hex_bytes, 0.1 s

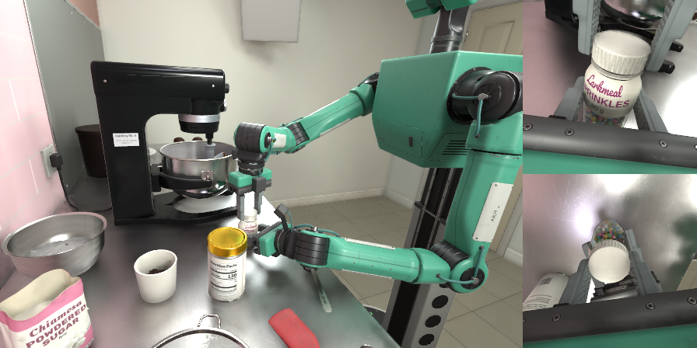R -16 342 647, 0 100 1, 76 -1 65, 47. L -20 403 651, -75 20 63, 65 0 76, 56. Camera 454, 2 33 94, 100 -5 0

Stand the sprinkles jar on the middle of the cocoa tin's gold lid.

80A8007FF7FB7E97F7368800800800800800800947
